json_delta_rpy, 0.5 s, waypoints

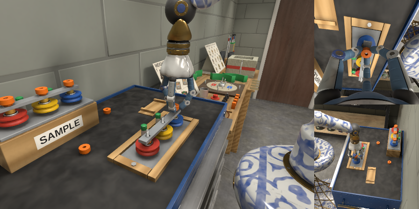R 427 -17 76, 0 0 -100, -93 37 0, 21, tips 0 -20 147, 16 9 146, -15 10 147. Base. Camera 236 433 295, 44 -80 -41, -87 -49 1

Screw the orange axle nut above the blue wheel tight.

{"arm": {"position": {"x": 0.1, "y": -0.2, "z": 0.1}, "rotation": {"roll": -0.3, "pitch": 0.2, "yaw": -69.5}, "grip": 0.03, "thumb": {"thumb_x": 0.0, "thumb_y": 17.7, "thumb_z": -8.9}, "index": {"index_x": -18.9, "index_y": -10.9, "index_z": -11.4}, "middle": {"middle_x": 18.7, "middle_y": -14.0, "middle_z": -12.6}}}
